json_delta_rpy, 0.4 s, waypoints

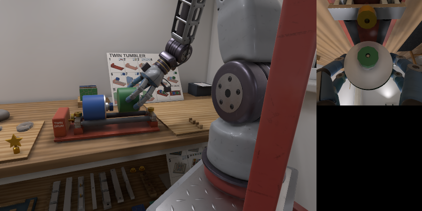R 702 -42 114, 39 60 -70, -84 54 0, 81, tips 19 -50 147, 18 47 147, -18 47 147, -18 -49 147. Base. Camera 205 420 290, 60 -75 -28, -78 -63 3

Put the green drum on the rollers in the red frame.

{"arm": {"position": {"x": 0.8, "y": 2.3, "z": -20.8}, "rotation": {"roll": 0.0, "pitch": -0.1, "yaw": -0.1}, "grip": 0.52, "thumb": {"thumb_x": -0.2, "thumb_y": 12.1, "thumb_z": 0.0}, "index": {"index_x": 0.0, "index_y": -23.1, "index_z": -2.8}, "middle": {"middle_x": 0.0, "middle_y": -24.0, "middle_z": -2.2}, "ring": {"ring_x": 0.0, "ring_y": 26.4, "ring_z": -2.9}}}
